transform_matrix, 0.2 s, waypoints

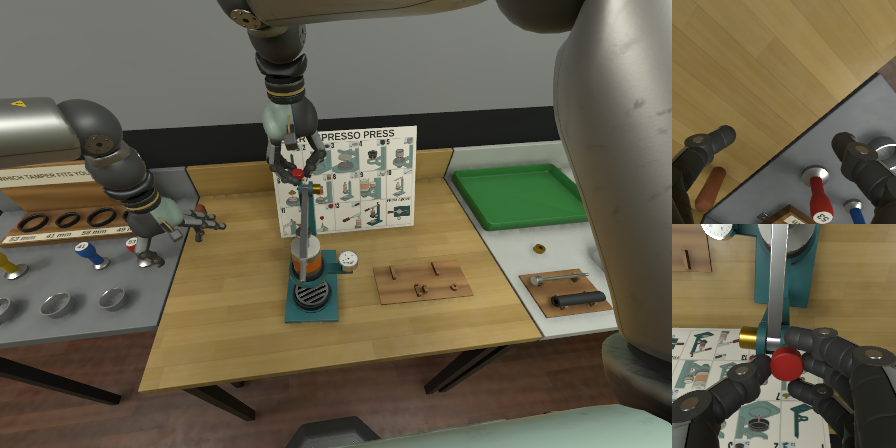R 575 11 317, 0 -2 -100, -8 100 -2, 20, tips 0 -17 144, 23 9 144, 0 20 147, -23 9 144. L 547 304 147, 3 1 -100, -64 77 -1, 74, tips 0 47 145, 23 -102 129, 0 -45 146, -23 -101 131. Base. Camera 135 -8 642, 66 -9 -74, -13 -99 0
right matrix: -0.996 -0.084 0.000 0.575 -0.084 0.996 -0.020 0.011 0.001 -0.020 -1.000 0.317; gripper: 0.020; thumb: 0.000 -0.017 0.144; index: 0.023 0.009 0.144; middle: 0.000 0.020 0.147; ring: -0.023 0.009 0.144
left matrix: -0.771 -0.637 0.030 0.547 -0.637 0.771 0.008 0.304 -0.028 -0.013 -1.000 0.147; gripper: 0.074; thumb: 0.000 0.047 0.145; index: 0.023 -0.102 0.129; middle: 0.000 -0.045 0.146; ring: -0.023 -0.101 0.131
base: 0.000 0.000 0.000

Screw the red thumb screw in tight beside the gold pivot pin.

right matrix: -0.965 0.261 -0.005 0.574 0.262 0.965 -0.011 0.013 0.002 -0.012 -1.000 0.318; gripper: 0.005; thumb: 0.000 -0.011 0.142; index: 0.023 0.010 0.144; middle: 0.000 0.013 0.145
left gripper: 0.075; index: 0.023 -0.103 0.129; middle: 0.000 -0.046 0.146; ring: -0.023 -0.103 0.128
